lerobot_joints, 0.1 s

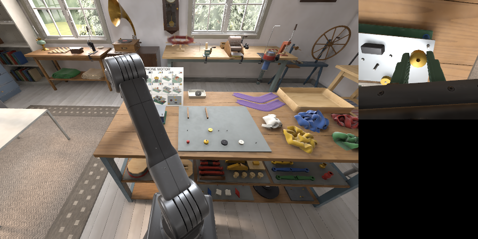R joints -35 54 49 0 77 -156, 638 327 151, 0 0 -100, -20 98 0, 27. Torso joints 430. Base. Head 3 41. Camera -84 6 679, 75 3 -66, 5 -100 0
{"j1.pos": -35.1, "j2.pos": 54.0, "j3.pos": 48.7, "j4.pos": -0.1, "j5.pos": 77.2, "j6.pos": -156.4, "grip.pos": 24, "t1.pos": 430.0, "forward.pos": 0.0, "left.pos": 0.0, "turn_left.pos": 0.0, "pan.pos": 2.6, "tilt.pos": 41.3}

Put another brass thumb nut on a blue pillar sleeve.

{"j1.pos": -36.5, "j2.pos": 55.9, "j3.pos": 44.9, "j4.pos": -0.1, "j5.pos": 79.1, "j6.pos": -163.0, "grip.pos": 0, "t1.pos": 430.0, "forward.pos": 0.0, "left.pos": -0.1, "turn_left.pos": 0.0, "pan.pos": 2.5, "tilt.pos": 41.3}
